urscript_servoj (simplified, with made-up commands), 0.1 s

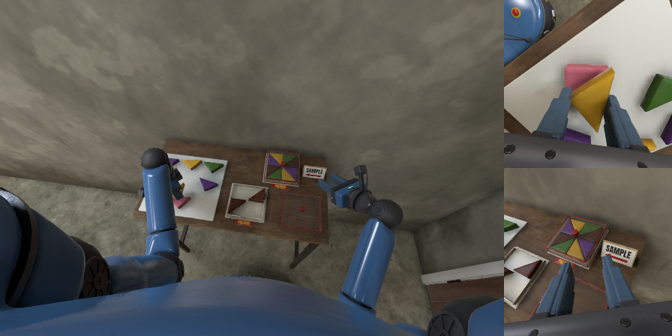R joints 17 -12 123 41 -73 132, 491 -199 194, 69 44 -58, 54 -84 0, 38. L joints 21 4 102 0 -105 -65, 435 352 75, 1 0 -100, 70 71 1, 43. Torso joints 743. Base. Camera 99 9 855, 53 7 -85, 13 -99 0
right: servoj([0.3046, -0.2123, 2.1448, 0.7128, -1.2808, 2.3001])
right: rq_move(153)
left: servoj([0.3656, 0.0714, 1.7734, -0.0006, -1.8363, -1.1409])
left: rq_move(138)
set_torso([0.743])
set_base([0.000, 0.000, 0.0000])

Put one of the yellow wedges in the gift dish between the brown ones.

right: servoj([0.3054, -0.2123, 2.1446, 0.7138, -1.2812, 2.2992])
left: servoj([0.2407, 0.0642, 1.7877, 0.0045, -1.8442, -0.7267])
left: rq_move(145)
set_base([0.000, 0.000, -0.0001])
